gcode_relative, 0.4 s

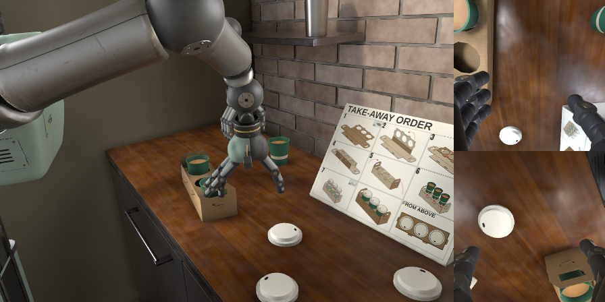R 538 -84 1051, 1 7 -100, -97 24 1, 123, tips 0 -71 145, 23 102 129, 0 69 147, -23 103 129. L 624 222 1094, 4 -3 -100, 99 13 3, 94, tips 0 57 145, 23 -56 147, 0 -55 147, -23 -55 147. Base. Camera 321 -831 1452, 21 91 -36, 96 -25 -8

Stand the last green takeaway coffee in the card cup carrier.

T1 G91 G1 X47.5 Y-17.9 Z-50.1 A12.3 B-2.4 C8.7 S94.1
T1 M100 (thumb) 0.0 9.4 0.5
T1 M100 (middle) 0.0 -14.1 0.3
T2 G91 G1 X44.3 Y45.2 Z-18.8 A-4.5 B-3.3 C16.5 S97.0
